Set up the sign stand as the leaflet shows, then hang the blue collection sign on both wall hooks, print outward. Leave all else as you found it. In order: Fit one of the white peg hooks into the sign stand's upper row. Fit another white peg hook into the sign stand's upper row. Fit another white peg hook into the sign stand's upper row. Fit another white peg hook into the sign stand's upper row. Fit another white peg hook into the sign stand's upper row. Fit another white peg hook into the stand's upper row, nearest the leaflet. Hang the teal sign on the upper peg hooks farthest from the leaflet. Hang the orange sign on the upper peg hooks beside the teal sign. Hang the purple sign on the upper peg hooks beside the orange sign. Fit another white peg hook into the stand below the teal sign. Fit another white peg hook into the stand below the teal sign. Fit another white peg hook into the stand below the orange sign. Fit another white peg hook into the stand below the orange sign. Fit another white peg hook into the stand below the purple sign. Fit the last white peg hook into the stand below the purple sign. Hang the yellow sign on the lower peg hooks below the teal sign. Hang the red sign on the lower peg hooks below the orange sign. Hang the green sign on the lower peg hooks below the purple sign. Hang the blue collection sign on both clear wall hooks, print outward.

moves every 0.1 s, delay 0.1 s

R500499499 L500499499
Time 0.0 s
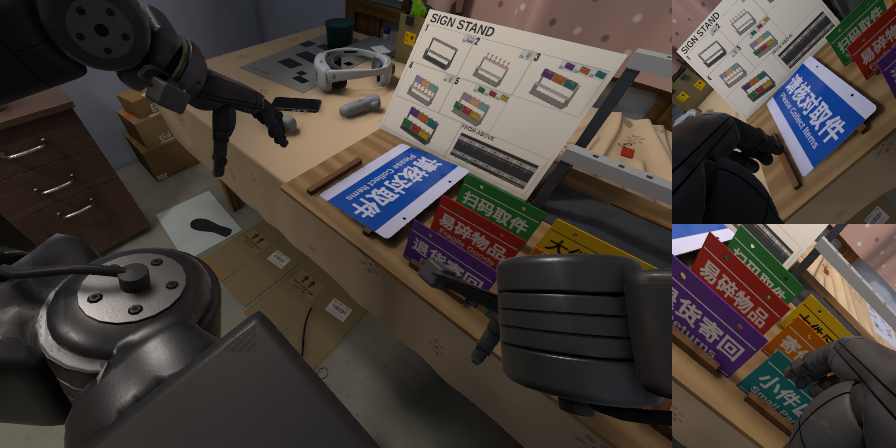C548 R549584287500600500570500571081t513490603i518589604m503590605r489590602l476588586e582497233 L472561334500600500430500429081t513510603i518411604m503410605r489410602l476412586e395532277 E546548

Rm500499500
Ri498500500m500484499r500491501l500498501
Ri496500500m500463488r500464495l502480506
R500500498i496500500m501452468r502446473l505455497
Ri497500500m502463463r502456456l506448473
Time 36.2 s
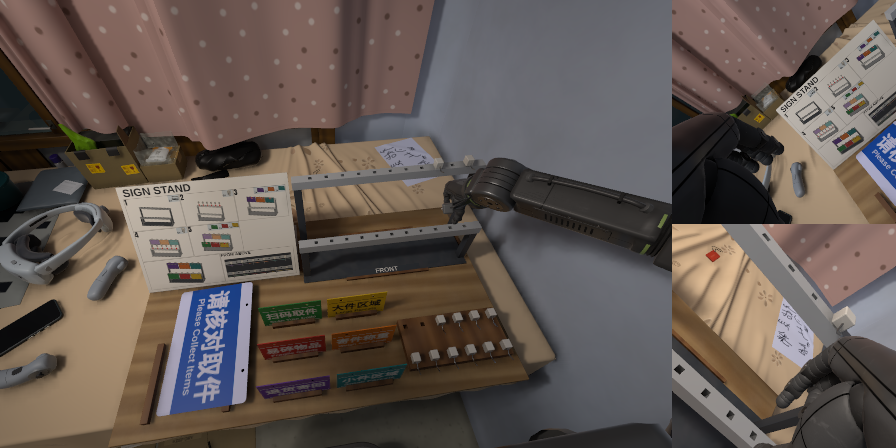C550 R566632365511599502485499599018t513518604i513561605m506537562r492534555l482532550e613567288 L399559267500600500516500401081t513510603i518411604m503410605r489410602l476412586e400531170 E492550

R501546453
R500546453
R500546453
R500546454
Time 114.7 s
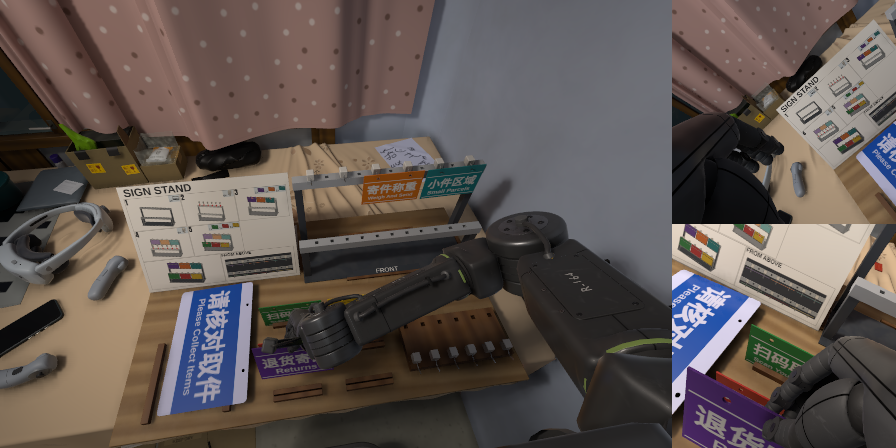C550 R480648300470591471485525596000t513535604i519545605m504545605r492533550l482533545e569585310 L399560267500600500516500401081t513510603i518411604m503410605r489410602l476412586e400531170 E492550

R518473558507500501500e522470505
R518474558507500501500
R518475558507500501500t501514494r499501499l500501499
R518475558507500501500
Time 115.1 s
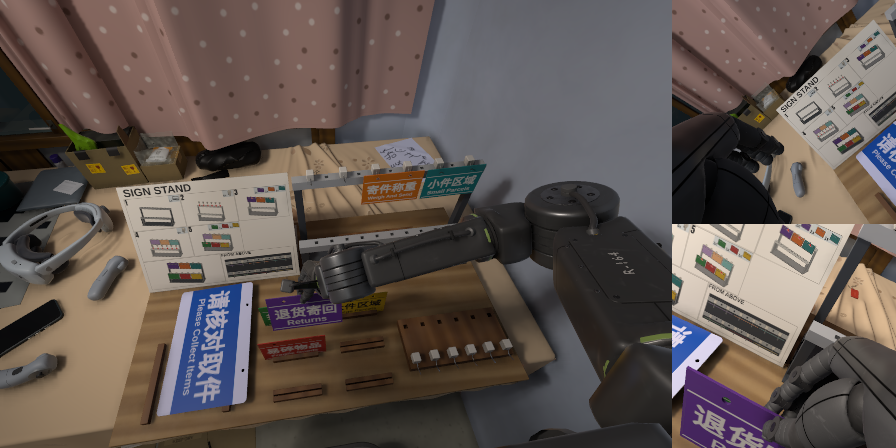C550 R485640318469592477484519597000t513535605i519545605m505545605r492533549l482533544e576574312 L399560266500600500516500401081t513510603i518411604m503410605r489410602l476412586e400531170 E492550

R518475559507500501500e512477501
R518474559507500501500e508477502
R518474558507500501500r500501499l500501499e506478502
R517475556507501501500
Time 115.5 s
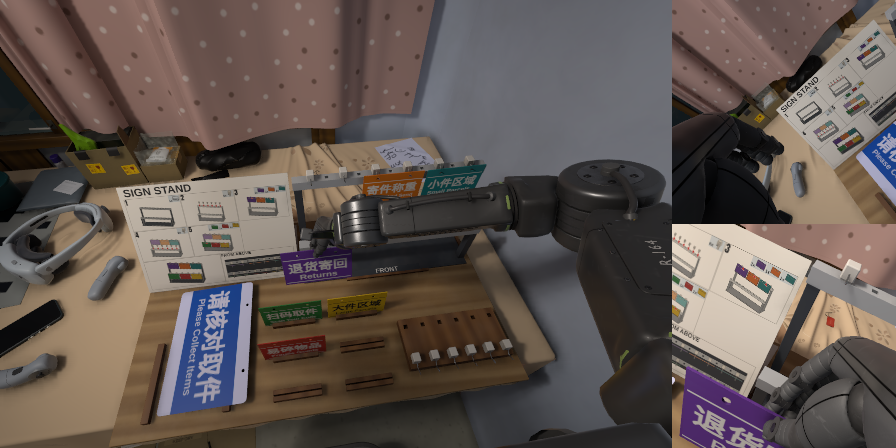C550 R491630342468593485484510598000t512535604i519545605m505545605r491534548l482534543e581566313 L399560266500600500516500401081t513510603i518411604m503410605r489410602l476412586e400531170 E492550

R516477553507501501500
R512481545506500501500
R509486538505500501500
R505491533
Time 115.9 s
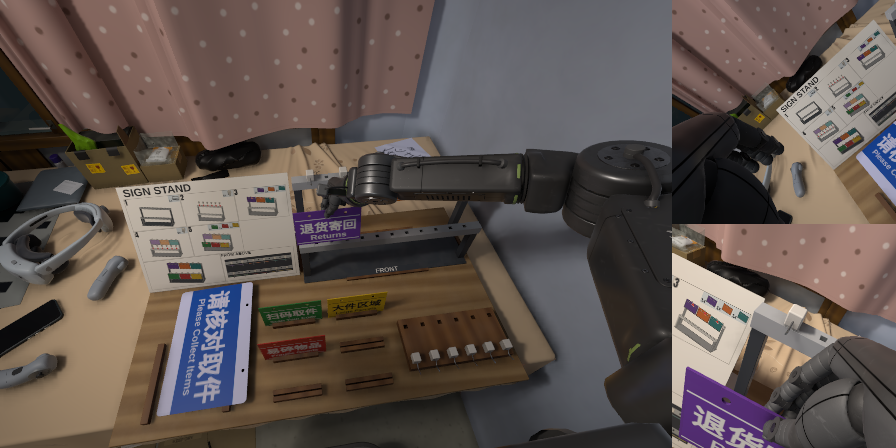C550 R495623360467594491484503599000t512535604i519545605m505545605r491535547l482535543e582561313 L399560266500600500516500401081t513510603i518411604m503410605r489410602l476412586e400531170 E492550

R502494531e486495506
R500496527
R499497522
R500499514
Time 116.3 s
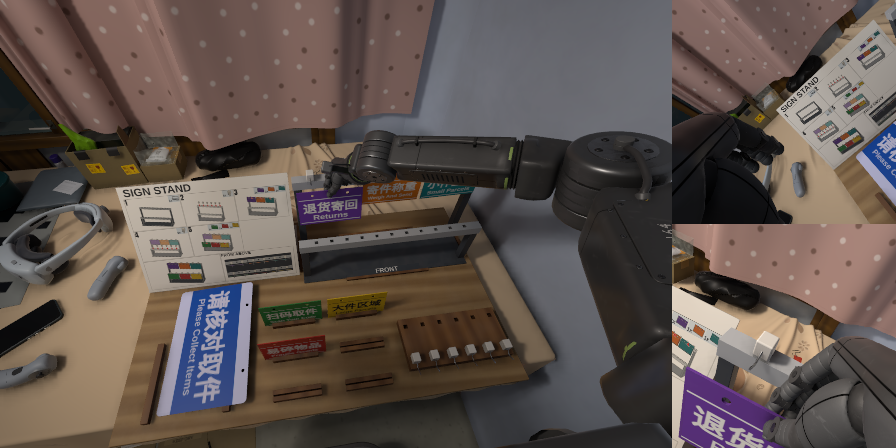C550 R496620373466594494484500599000t512535604i519545605m505545605r492535547l482535543e578559315 L399560266500600500516500401081t513510603i518411604m503410605r489410602l476412586e400531170 E492550

R500499506
hold
hold
hold
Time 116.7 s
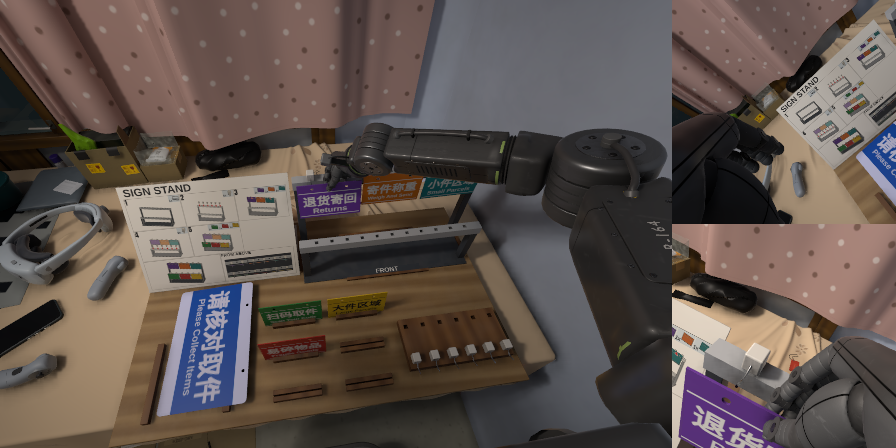C550 R496620377466594494484500599000t512535604i519545605m505545605r492535547l482535543e576559315 L399560266500600500516500401081t513510603i518411604m503410605r489410602l476412586e400531170 E492550

hold
R501499500
R500499503
R500499505
R500499505
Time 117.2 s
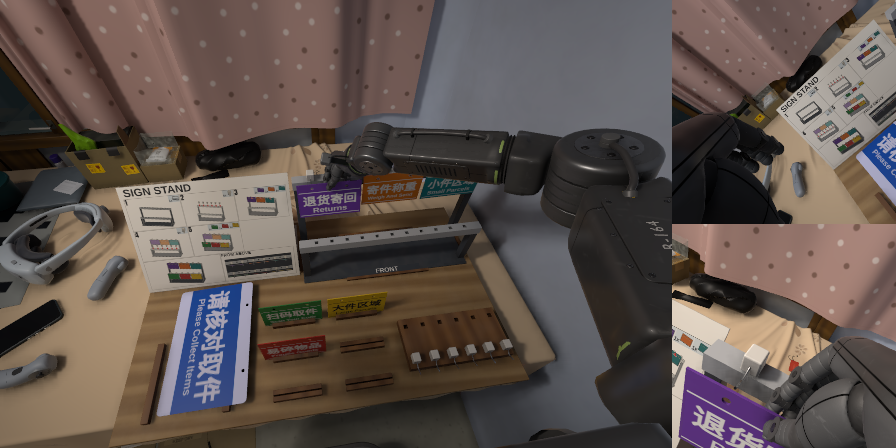C550 R496620377466594494484500599000t512535604i519545605m505545605r492535547l482535543e576559315 L399560266500600500516500401081t513510603i518411604m503410605r489410602l476412586e400531170 E492550

R500500505
R500500505
R500501505
R501501505
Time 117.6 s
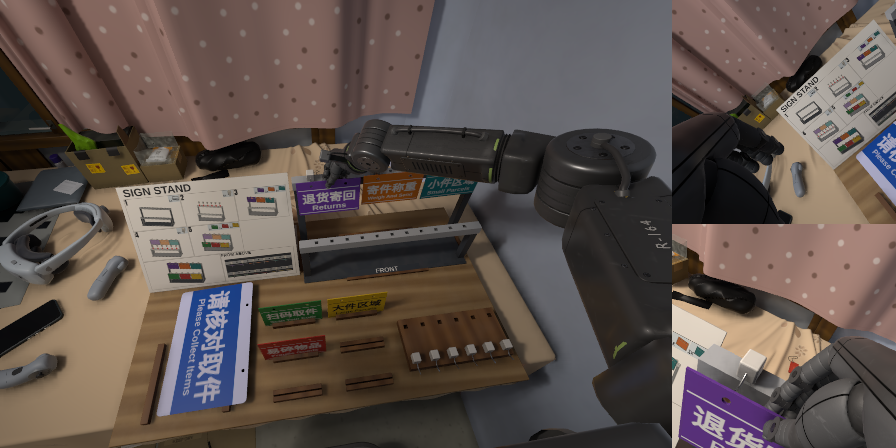C550 R495620380466594494484500599000t512535604i519545605m505545605r492535547l482535543e574559316 L399560266500600500516500401081t513510603i518411604m503410605r489410602l476412586e400531170 E492550

R500502505
R500503505
R500503505
R501502505
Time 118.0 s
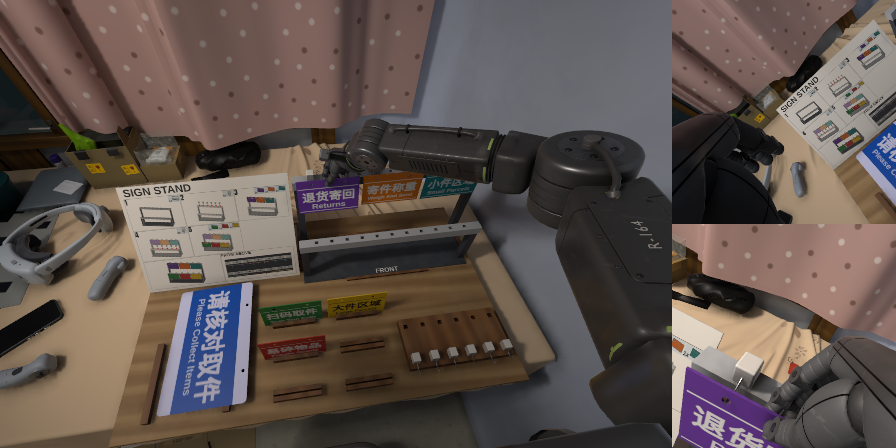C550 R495621382466594494484500599000t512535604i519545605m505545605r492535547l482535543e572560316 L399560266500600500516500401081t513510603i518411604m503410605r489410602l476412586e400531170 E492550

R500501505
hold
hold
hold
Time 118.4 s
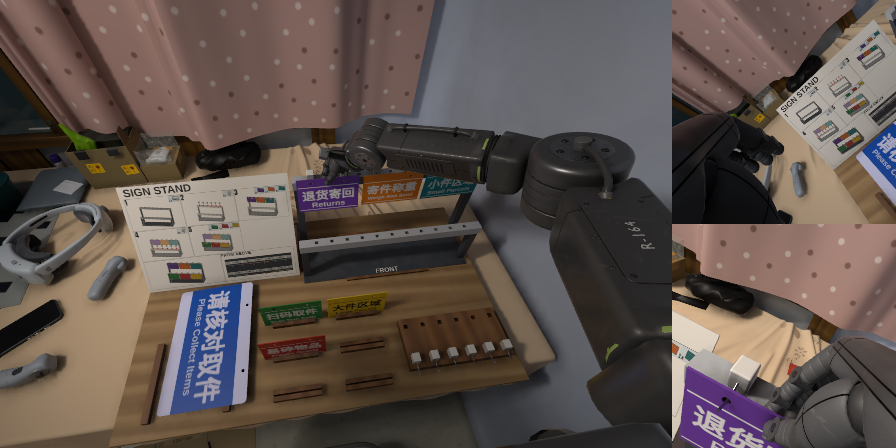C550 R495622384466594494484500599000t512535604i519545605m505545605r492535547l482535543e570561317 L399560266500600500516500401081t513510603i518411604m503410605r489410602l476412586e400531170 E492550

Rt500512495i499493497r500501500
Rt500506498i500497499m500497499
Rt500499500i500501500m500501500r500499500
Rr500499500
Rt500499500i500502500m500502500
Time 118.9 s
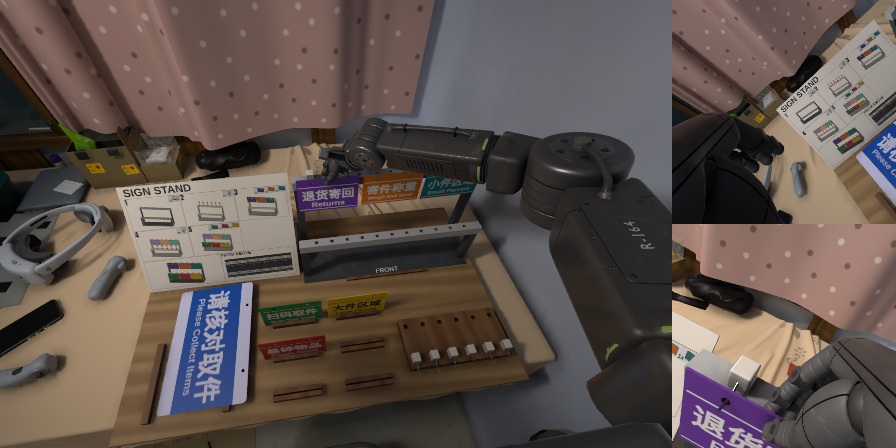C550 R495622384466594494484500599000t512534605i520545605m505545605r492536547l482535543e570561317 L399560266500600500516500401081t513510603i518411604m503410605r489410602l476412586e400531170 E492550

Rt500499500i500502500m500503500
Rt500497500i500504500m500505500
Rt500492500i500507500m500510501r500499502l500499501
Rt500493500i500505500m500511501r500499505l500499504
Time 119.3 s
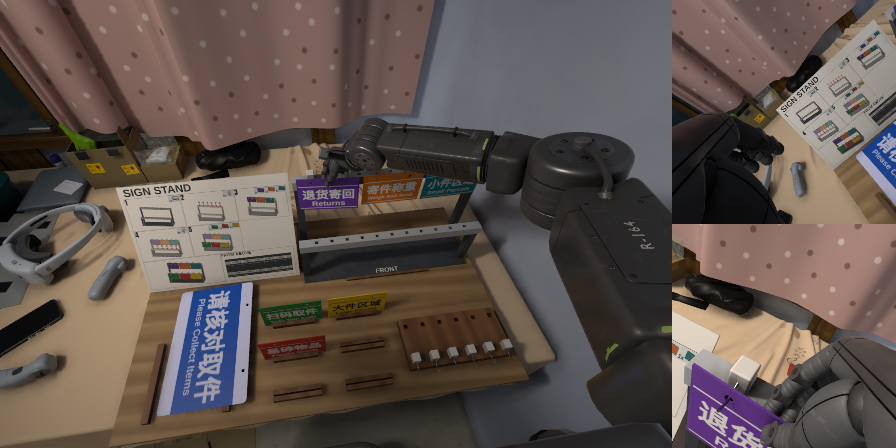C550 R495622384466594494484500599002t512532605i520548605m505546604r492535547l482535542e570561317 L399560266500600500516500401081t513510603i518411604m503410605r489410602l476412586e400531170 E492550

Rm501512502
Rm501513502l501499505
Rm501513503r500500502
Rm501514504r500500502l500499503
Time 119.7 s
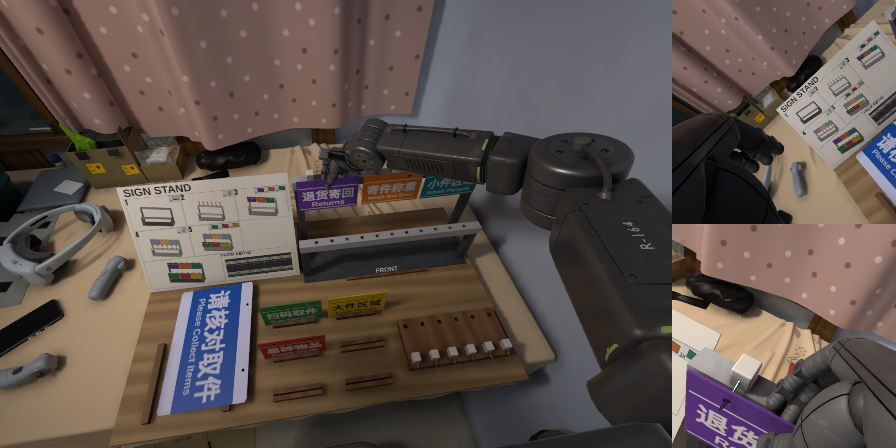C550 R494622384466594494484500599013t512525605i520553605m505549603r492534552l482534547e570561317 L399560267500600500516500401081t513510603i518411604m503410605r489410602l476412586e400531171 E492550

R501494502m501514504
R501487501i501500500m501515505r500500502
R502479497m501515505
R503475489t500498500i500502500m500501501e513484498
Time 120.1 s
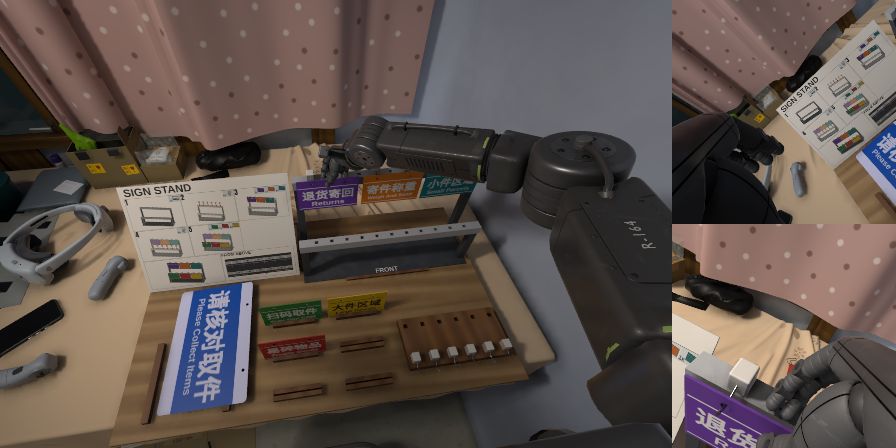C550 R495620384466594494484500599019t512525605i520553605m506560606r492534554l482533549e570560317 L399560267500600500516500401081t513510603i518411604m503410605r489410602l476412586e400531171 E492550

R505478476m500494499e519484496
R507486464m500492498e525488493
R506494462e522494493
R505499469
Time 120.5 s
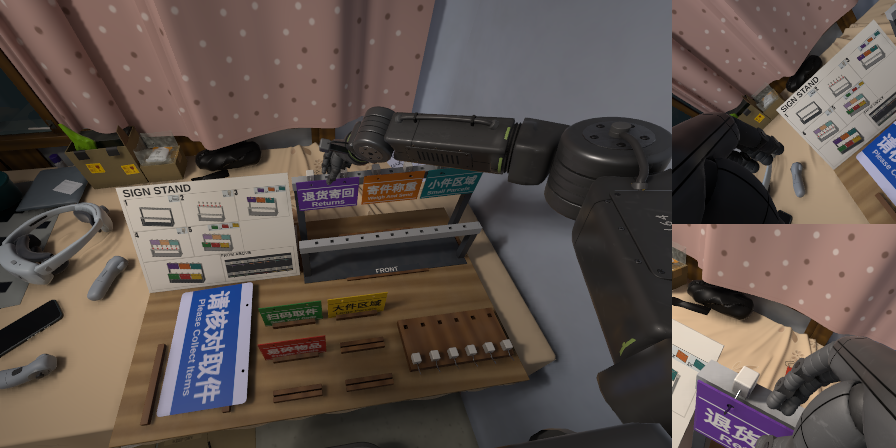C550 R496613377466594495484500599021t512523605i520555605m506559606r492534555l482533550e577555315 L399560266500600500516500401081t513510603i518411604m503410605r489410602l476412586e401531170 E492550

R503500480
hold
R501500496
hold
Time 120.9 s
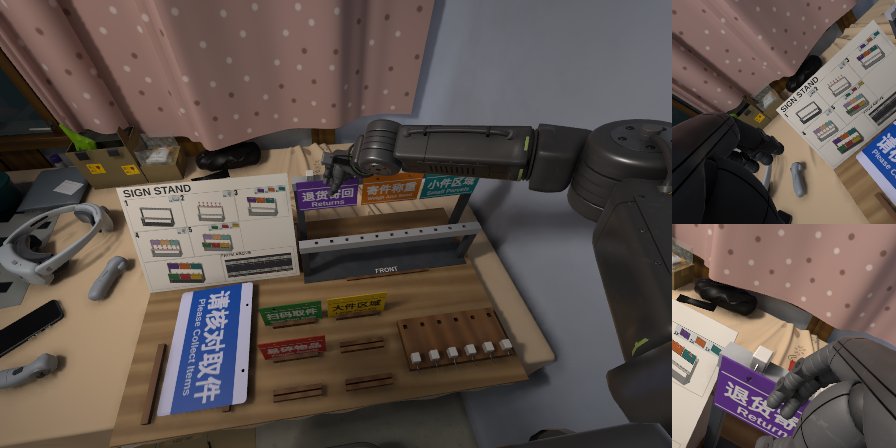C550 R497613369466594495484500599020t512523605i520555605m506556606r492534555l482533550e581555314 L399560266500600500516500401081t513510603i518411604m503410605r489410602l476412586e400531170 E492550

hold
hold
hold
Ri500501500
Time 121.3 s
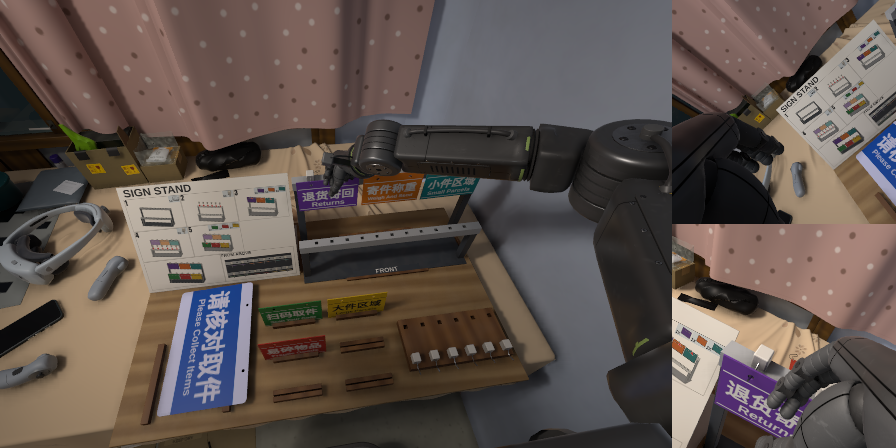C550 R497613369466594494484500599020t512523605i520555605m506556606r492534555l482533550e582555314 L399560266500600500516500401081t513510603i518411604m503410605r489410602l476412586e400531170 E492550

Rt500495501i500507502m499495497
Rt500484502i498519502m498485485
Rt500473500i497528500m499483472
Rt500472498i494526497m501486464
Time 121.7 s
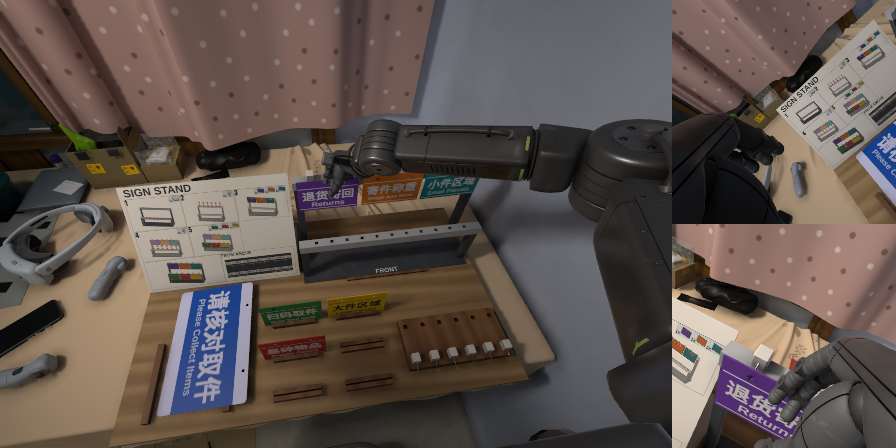C550 R497613369466594494484500599023t512521605i520559607m505553604r492534555l482533550e582555314 L399560266500600500516500401081t513510603i518411604m503410605r489410602l476412586e400531170 E492550

Rt501480497i495516496m501495473
Rm501498487
Ri498502499m500499495
Rm500500497
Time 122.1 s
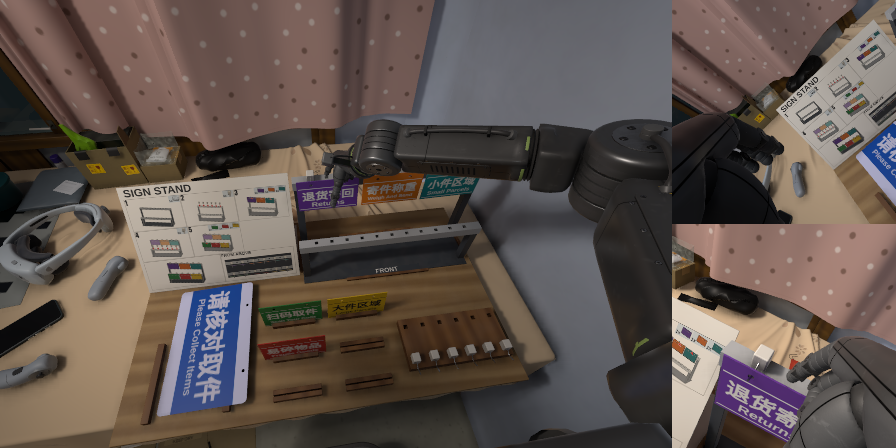C550 R497613369466594494484500599058t513492604i514588604m505537566r492534555l482533550e582555314 L399560266500600500516500401081t513510603i518411604m503410605r489410602l476412586e400531170 E492550

hold
R502500498t500506501i500493501
R505504494t500512501i500488501
R509509488500500498500t500515501i500484501
R516518477501500496500t500513500i500486500
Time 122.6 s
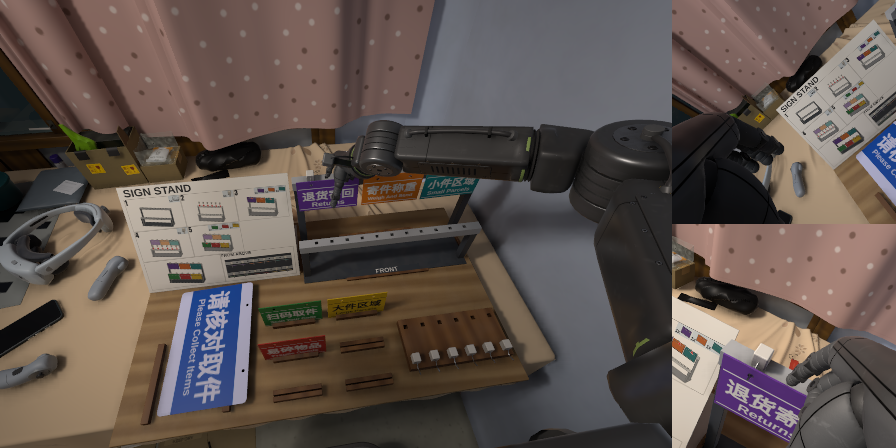C550 R498613369466594494484500599052t513495604i513582605m505537562r492534555l482533550e582555313 L399560266500600500516500401081t513510603i518411604m503410605r489410602l476412586e400531170 E492550

R524525468501500494500t500512500i500487500
R530532460501500493500t500513500i500489500
R532536456501500492500t500505500i500496500e525512485
R533538454501500491500t500499500
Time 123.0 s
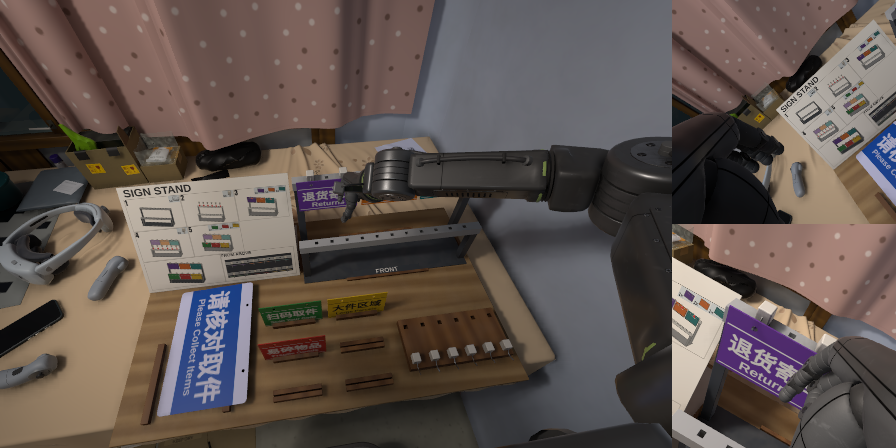C550 R504620361471596496484500599030t513509605i513567605m505537562r492534555l482533550e589559310 L399560266500600500516500401081t513510603i518411604m503410605r489410602l476412586e401531170 E492550

R533538454501499491500t500502500i500498500
R534538454500500491500
R534539454500500491500t500505500
R533539454501500491500i500497500e517516483
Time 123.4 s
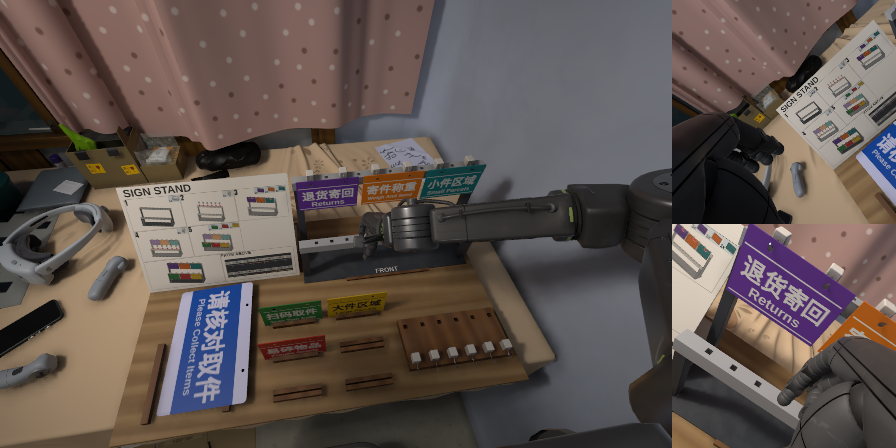C550 R515633346481598498484499599024t513513605i513563605m505537562r492534555l482533550e598564304 L399560266500600500516500401081t513510603i518411604m503410605r489410602l476412586e400531170 E492550

R533539454501500491500t500509499i501491499m500500499r500500499l501501499
R533538454501500491500t500502500i500499500m500500501r500500501l501500500
R533538453501500490500t499500500i499502500m500500501
R534538453501500490500m500500501r500500501l500500501
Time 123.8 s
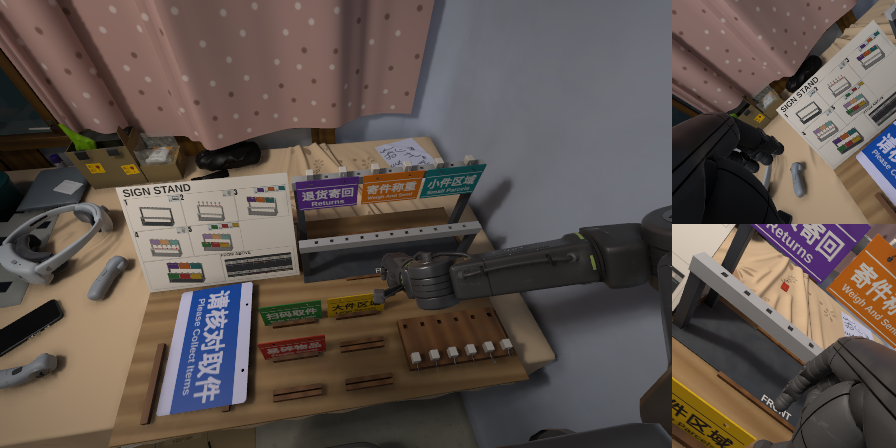C550 R529649328493600499484500599013t513521604i513557605m505537562r492534555l482533549e604570298 L399559267500600500516500401081t513510603i518411604m503410605r489410602l476412586e400531170 E492550

R533538454501500491500e509517483
R530537458501500491500t500499500
R526535464501500491500
R520535473e500522486
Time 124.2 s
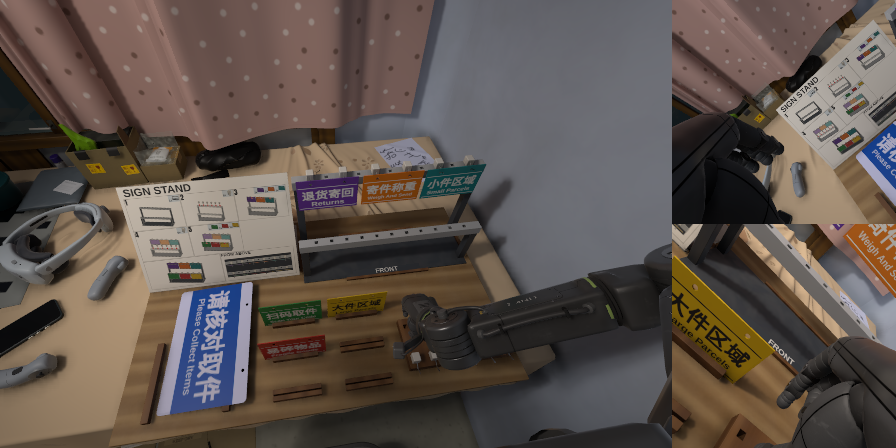C550 R541662313504600501484500599018t512518605i512561605m505537563r492533556l482533550e607577292 L399559267500600500516500401081t513510603i518411604m503410605r489410602l476412586e400531171 E492550

R514535480e499522486
R509533488
R504527494
R502517497
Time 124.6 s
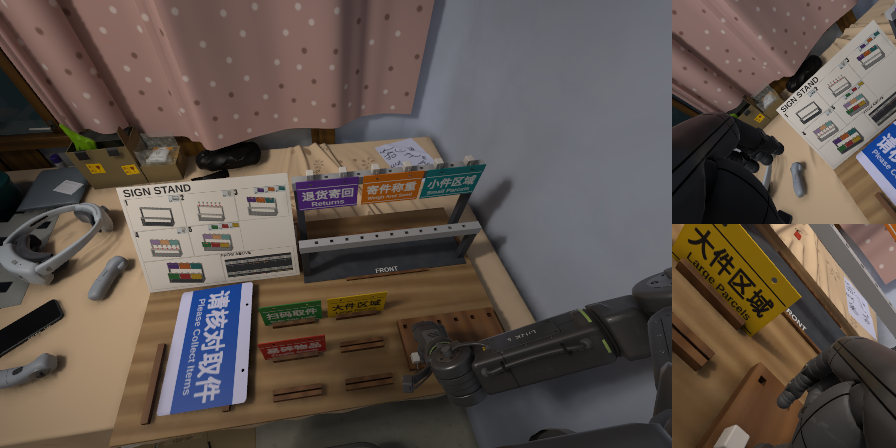C550 R547675305510600502484500599018t512518605i512561605m505537563r492533556l482533550e607585287 L399560267500600500516500401081t513510603i518411604m503410605r489410602l476412586e400531171 E492550

hold
R500502500
hold
hold
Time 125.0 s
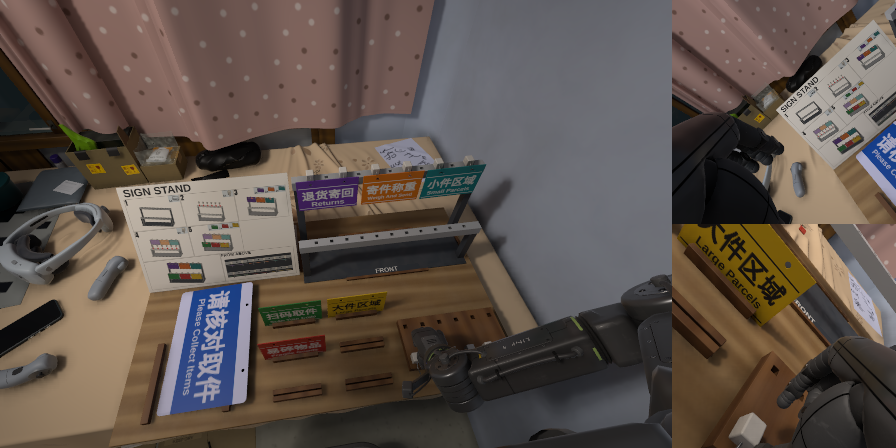C550 R548680305510600501484500599018t512518605i512561605m505537563r492533556l482533550e606587287 L399560267500600500516500401081t513510603i518411604m503410605r489410602l476412586e400531170 E492550

R500506499t500502500i500498500
R500513500t500504500i500497500m500500499
R500518500t501509499i501493499m500500498r500500498l500500498
R500518500t500502500i500499500m500500499r500501500l500499500
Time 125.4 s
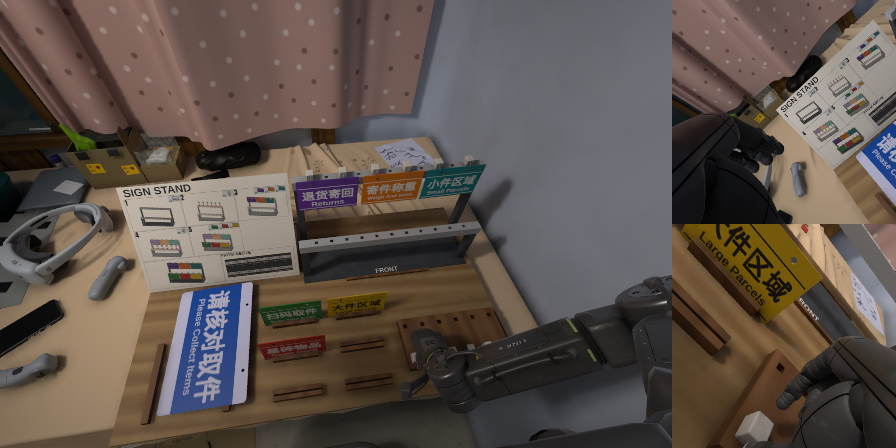C550 R548682305510600501484500599015t513520605i513559605m505537562r492533556l482533550e605588287 L399560267500600500516500401081t513510603i518411604m503410605r489410602l476412586e400531171 E492550

R500512499t500498500m500500501l500500501
Rr500500501l500500501
hold
Rt500503500i500498500
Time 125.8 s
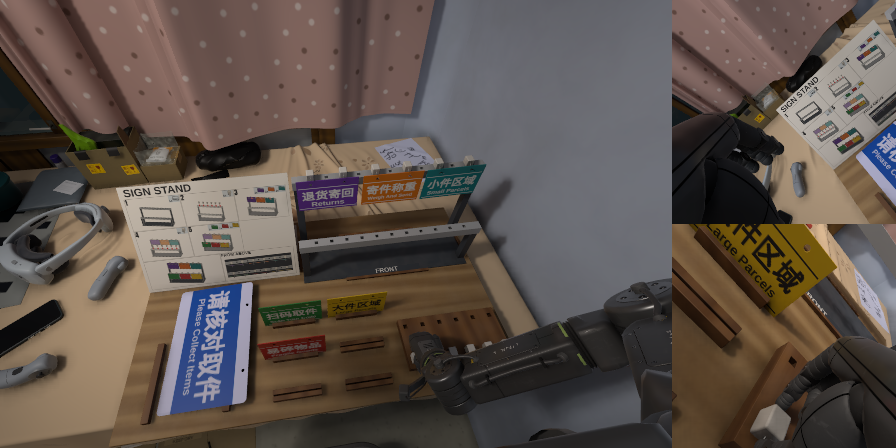C550 R548686305510600501484500599015t513520604i513559605m505536562r492534556l482533550e603591287 L399560267500600500516500401081t513510603i518411604m503410605r489410602l476412586e400531171 E492550

Rt500505500i500496500
R500500500t500505500
Rt500504500i500496500
Rt500504500i500496500
Rt500501500i500499500
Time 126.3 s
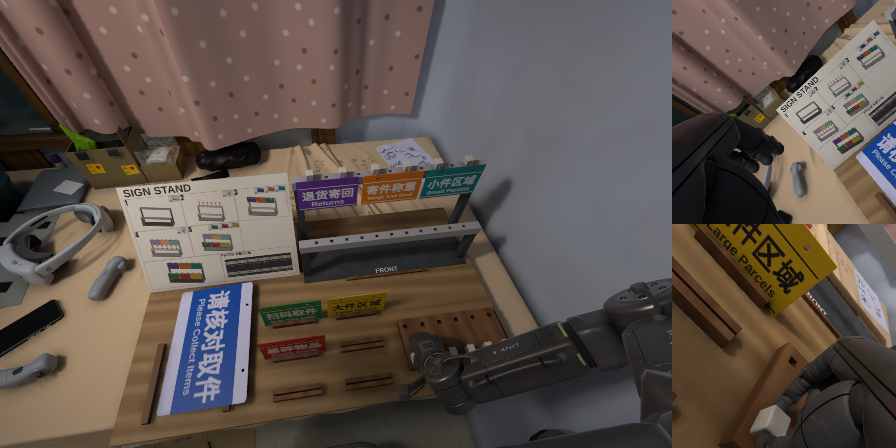C550 R548686305510600501484500599009t513525605i513555605m505536562r492534556l482533550e603591287 L399560267500600500516500401081t513510603i518411604m503410605r489410602l476412586e400531171 E492550

Rt501505499i501496499m500500499r500500499l500500499
Rt501509497i502491497m500500497r500500497l501500498
Rt501512496i502489496
Rm500500497l501500498
Rt501512497i501489497m500500497r500500498l501500498
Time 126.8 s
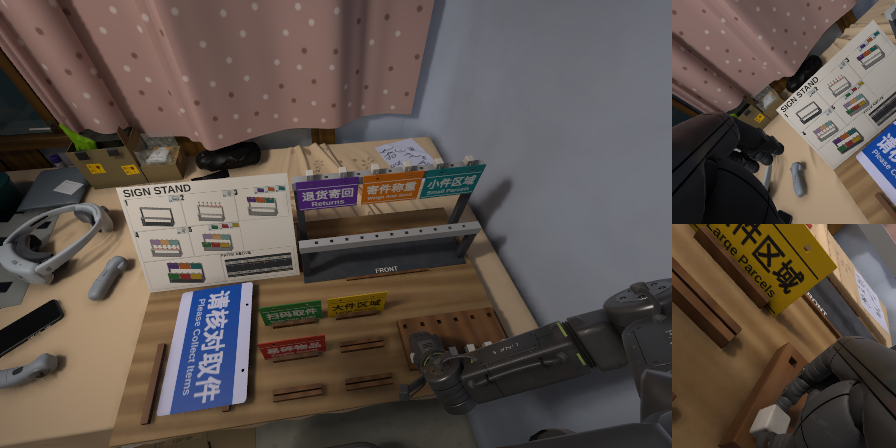C550 R548686305510600501484500599007t513526604i514554605m505537560r492534553l482533549e603591287 L399560267500600500516500401081t513510603i518411604m503410605r489410602l476412586e400531171 E492550

Rt501511497r500500498
Rm500500497r500500498l500500498
Rr500500498l500500498
R501499499
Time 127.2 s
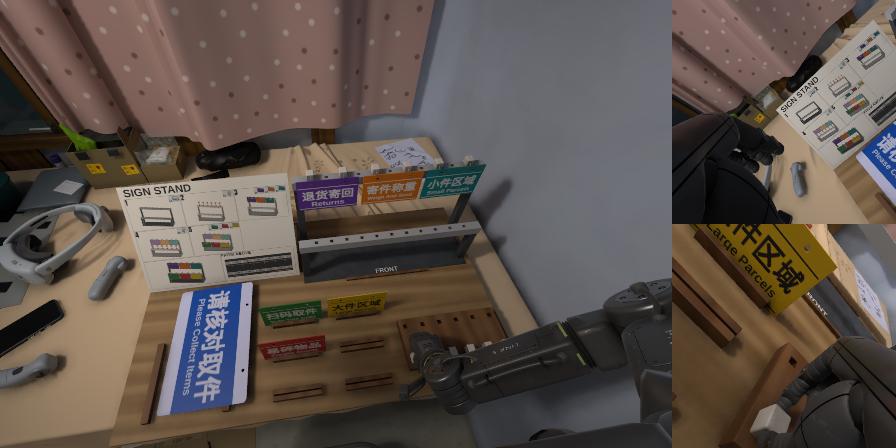C550 R548686305510600501484500599006t513526604i513554605m505537557r492534551l483533546e603591287 L399560267500600500516500401081t513510603i518411604m503410605r489410602l476412586e400531171 E492550

R501494499m500500498r500500498l500500498
R501488499
R500481500e506489503
R501476501m500501498r500501499l500501499
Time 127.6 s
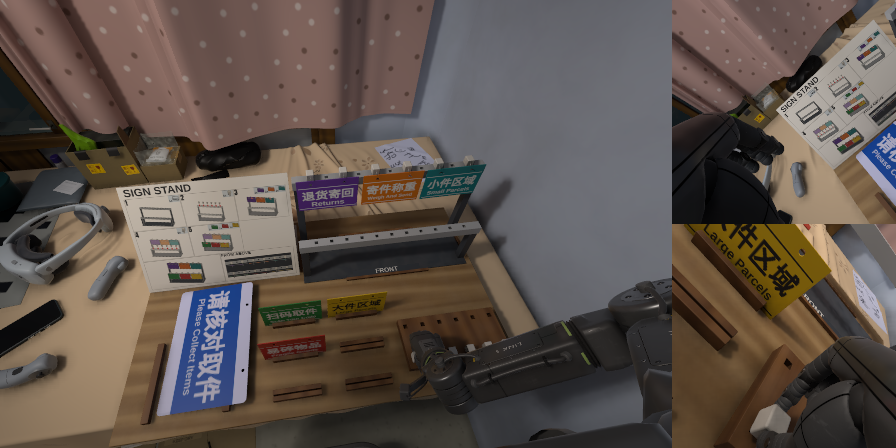C550 R548684305510600501484500599006t513526604i513554605m505537554r492533549l482533544e604590286 L399560267500600500516500401081t513510603i518411604m503410605r489410602l476412586e400531170 E492550

R504470505
R509465512
R517466525
R525471538r499501499l500501499
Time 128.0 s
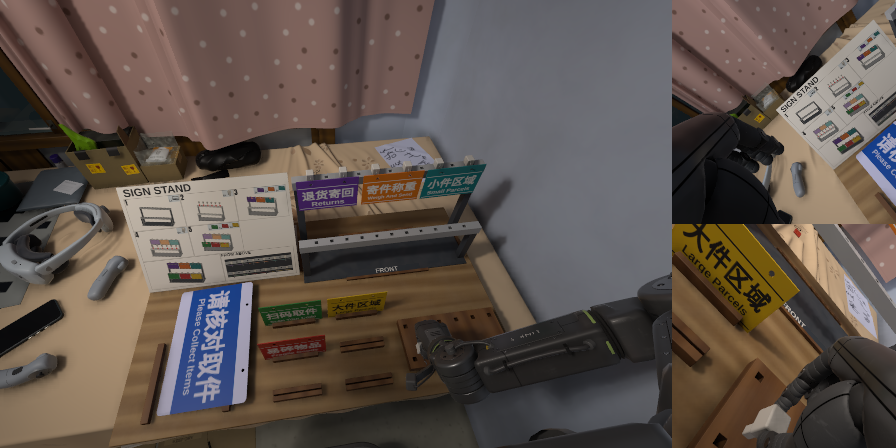C550 R550673308510600501484500599007t513526604i513554605m505538553r492534548l482534543e608584287 L399560267500600500516500401081t513510603i518411604m503410605r489410602l476412586e400531171 E492550

R531475546e517467496
R534476550
R534476550
R534476550
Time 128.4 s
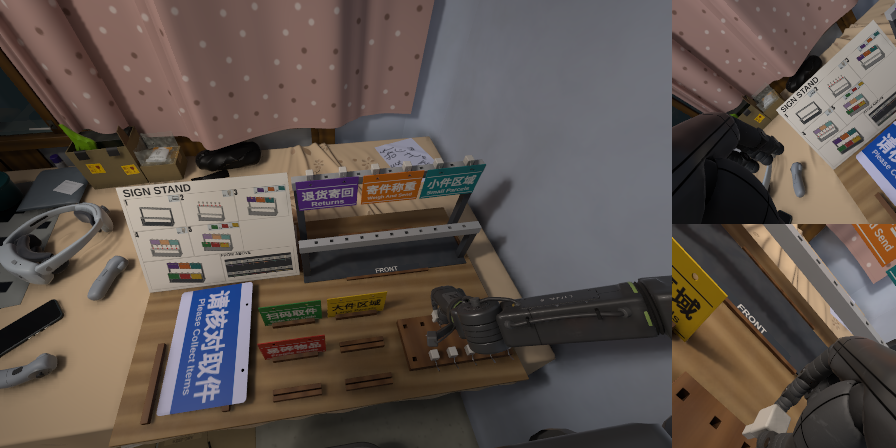C550 R558665322510600501484500599007t513526604i513554605m505538553r491535547l482535543e614572285 L399560267500600500516500401081t513510603i518411604m503410605r489410602l476412586e400531171 E492550

R534476550
R534476550
R533475550
R533475550e498483508
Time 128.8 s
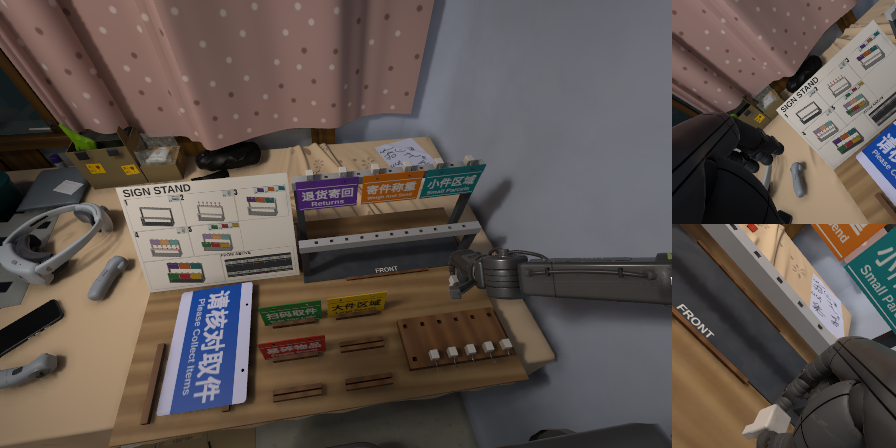C550 R571656342510600501484501599007t513526604i513554605m505538553r491535547l482535543e618565283 L399559267500600500516500401081t513510603i518411604m503410605r489410602l476412586e400531171 E492550

R533475550
R533476551
R529479553
R522484555e481497526
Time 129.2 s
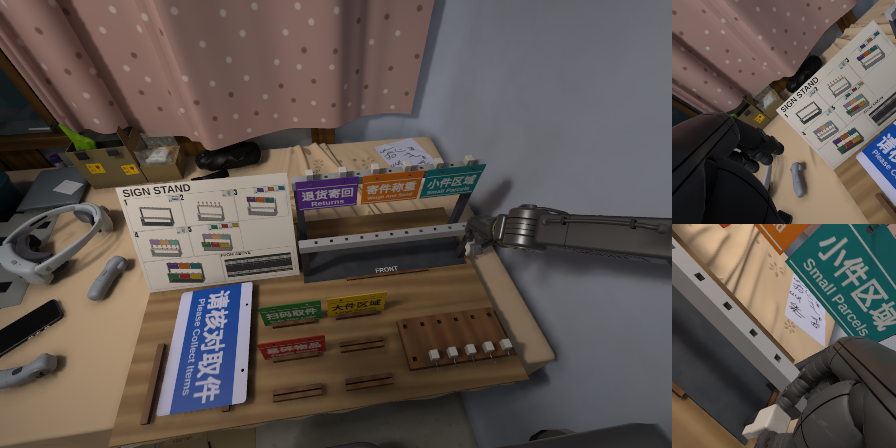C550 R583648361509600501484501599007t513526604i513554605m505538553r491535547l482535543e616559286 L399559267500600500516500401081t513510603i518411604m503410605r489410602l476412586e400531170 E492550

R511491552e475500530
R502499546e472508530
R497506532e477513522
R497511518
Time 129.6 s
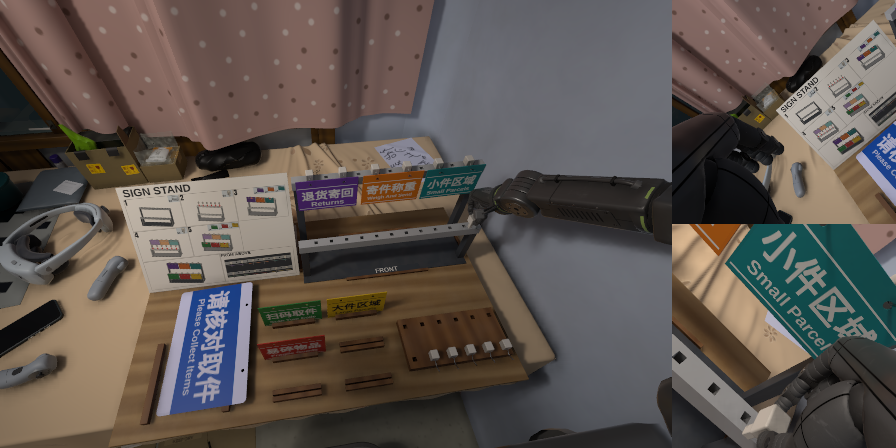C550 R586645379509600501484500599007t513526604i513554605m505538553r491535547l482535543e608559296 L399560267500600500516500401081t513510603i518411604m503410605r489410602l476412586e400531170 E492550

R499510506
hold
hold
hold
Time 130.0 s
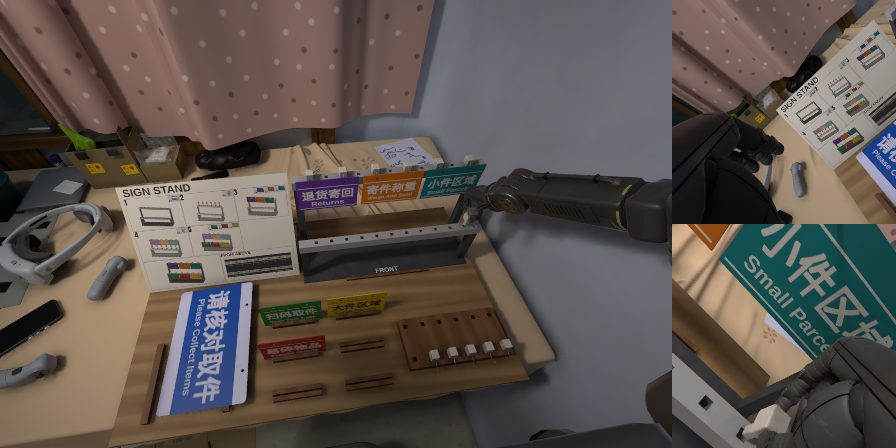C550 R586648382510600501484500599007t513526604i513554605m505538553r491535547l482535543e604562299 L399559266500600500516500401081t513510603i518411604m503410605r489410602l476412586e400531170 E492550

hold
hold
hold
hold
R499500498
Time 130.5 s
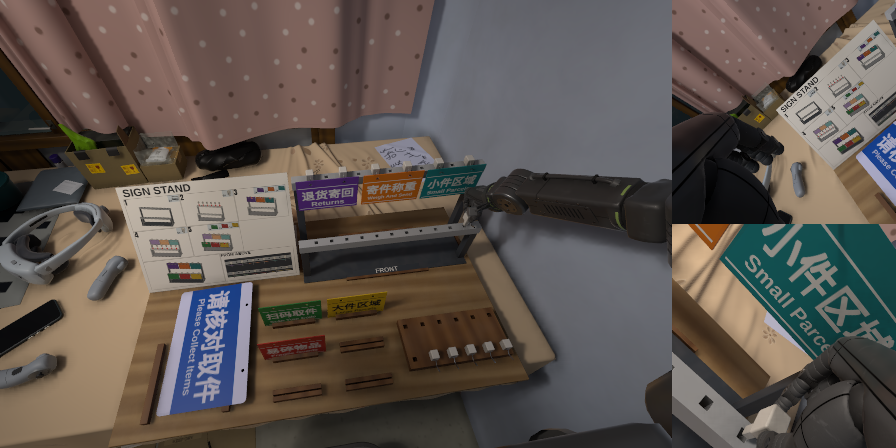C550 R586648382510600501484500599007t513526604i513554605m505538553r491535547l482535543e604562299 L399559266500600500516500401081t513510603i518411604m503410605r489410602l476412586e400531170 E492550

hold
hold
R500499499
hold
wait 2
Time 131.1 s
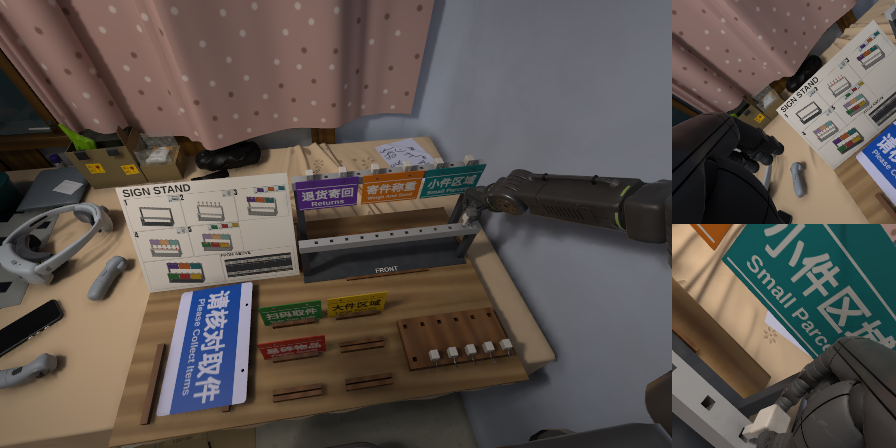C550 R585648382510600501484500599007t513526604i513554605m505538553r491535547l482535543e604562299 L399559266500600500516500401081t513510603i518411604m503410605r489410602l476412586e400531170 E492550

hold
R501501498
R501502498
R500503499
R500503499
R500503499
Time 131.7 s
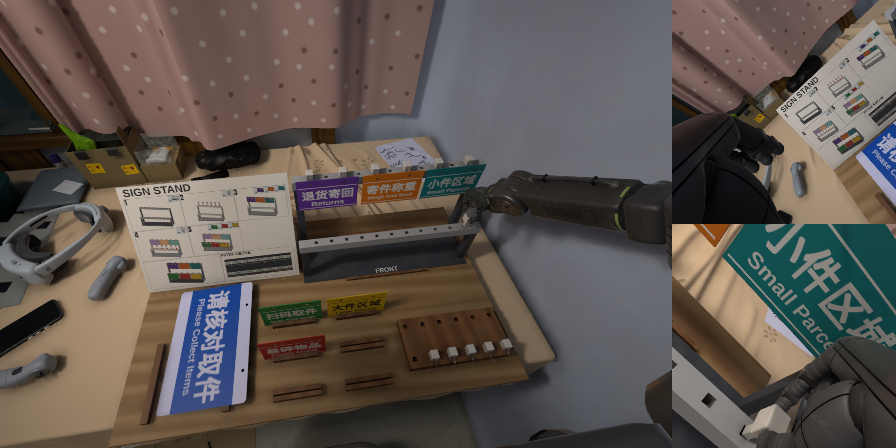C550 R586649382510600502484500599007t513526604i513554605m505538553r491535547l482535543e604563299 L399559266500600500516500401081t513510603i518411604m503410605r489410602l476412586e400531170 E492550

hold
hold
hold
R500503499
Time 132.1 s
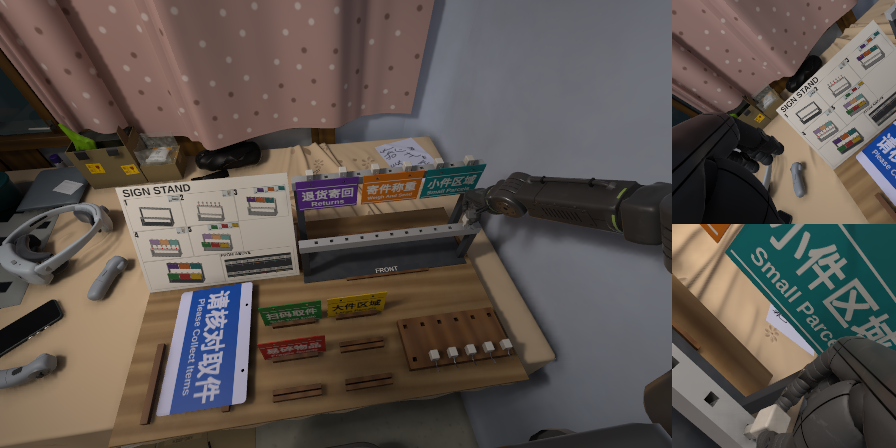C550 R586650382510600501484500599007t513526604i513554605m505538553r491535547l482535543e604563300 L399559266500600500516500401081t513510603i518411604m503410605r489410602l476412586e400531170 E492550

R500507499
R500510499
R500510499t501508498i501491498r500501500
Rt500503499i500497499
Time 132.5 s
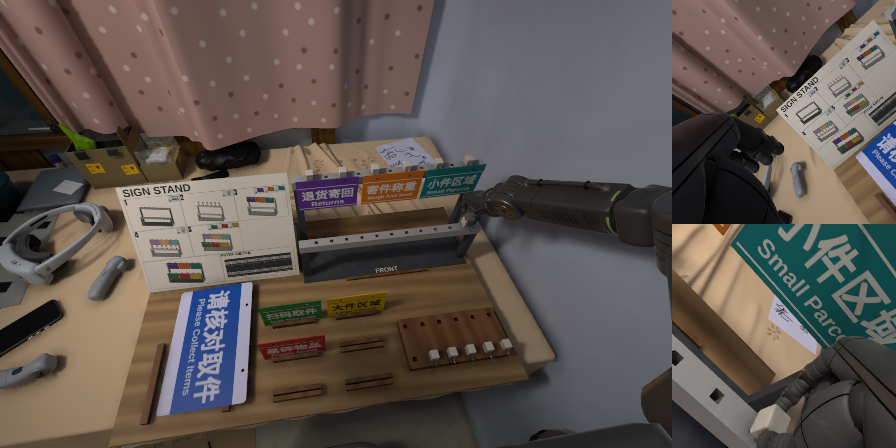C550 R586653382510600501484500599007t513526604i513554605m505538553r491535547l482535543e603564300 L399559266500600500516500401081t513510603i518411604m503410605r489410602l476412586e400531170 E492550

R500503499t500499500i500501500r500499500
Rt500499500i500501500r500499500
Rt500498500i500502500
Rt500498500i500502500
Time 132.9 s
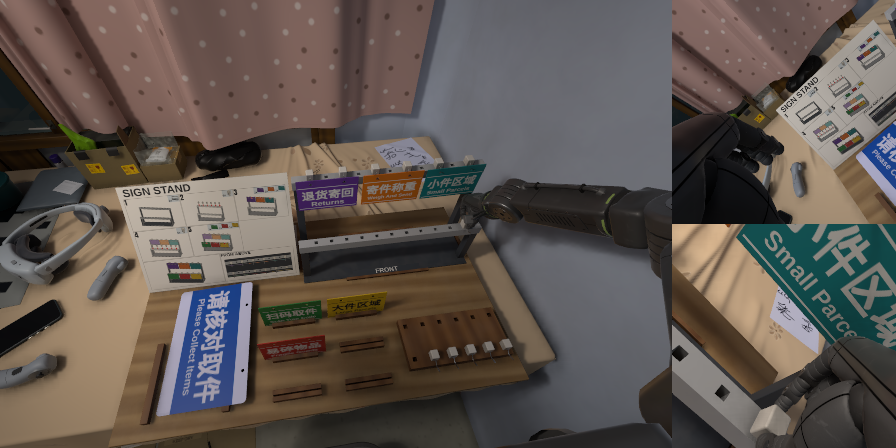C550 R586654382510600501484500599009t513525604i513556605m505538553r492535547l482535542e602566300 L399559266500600500516500401081t513510603i518411604m503410605r489410602l476412586e400531170 E492550

R500499499t500493500i500505500m500500501r500500501l500500501
Rt500494500m500499505l500499503
Rm500498506r500499505l500498505
Rm500499506r500499504l500499504
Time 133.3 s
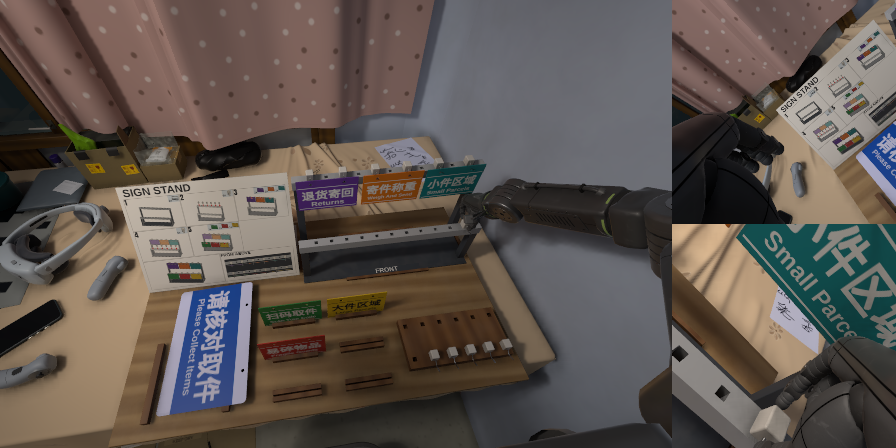C550 R586654382510600501484500599017t513519604i513560605m505537555r492535548l482534544e602566300 L399559266500600500516500401081t513510603i518411604m503410605r489410602l476412586e400531170 E492550

R500498499m500500505l500500502
R500492499r500500502l501500501
R500484497l501500501
R502477487m500500501r500500502
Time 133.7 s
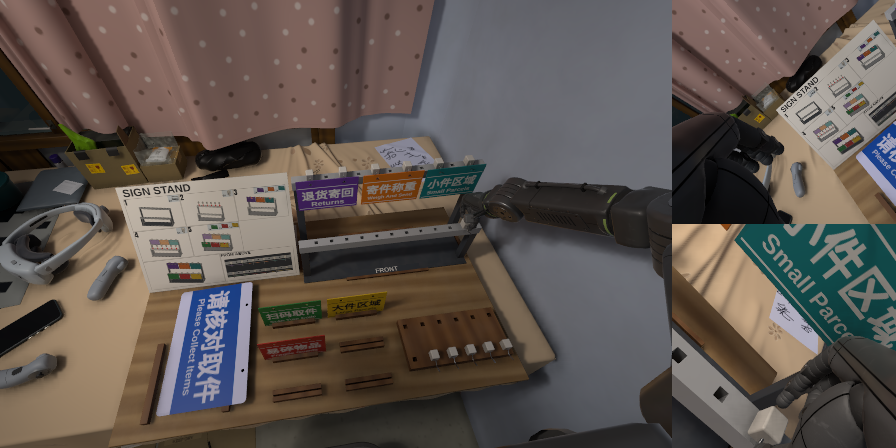C550 R586653382510600501484500599018t513518604i513561605m505536561r492534552l482533547e602565300 L399559266500600500516500401081t513510603i518411604m503410605r489410602l476412586e400531170 E492550

R503476474r500500502l500500501
R503484458l500500501
R499496446r500500502l500500501
R491508441r500500501l500500501
